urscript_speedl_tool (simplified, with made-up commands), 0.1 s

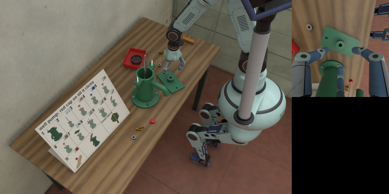R 140 1054 989, 1 100 0, 40 -1 -91, 69, tips 0 -42 147, 37 21 146, -37 21 147. Base. Camera 1897, 0 80 60, 100 0 0

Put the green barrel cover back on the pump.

speedl(in_tool([0.013, -0.003, 0.149, -0.01, -0.03, -0.24]), a=5)
rq_move(131)
set_thumb([0.000, 0.000, 0.000])
set_index([0.000, 0.000, 0.000])
set_middle([0.000, 0.000, 0.000])
set_base([0.000, 0.000, 0.00])
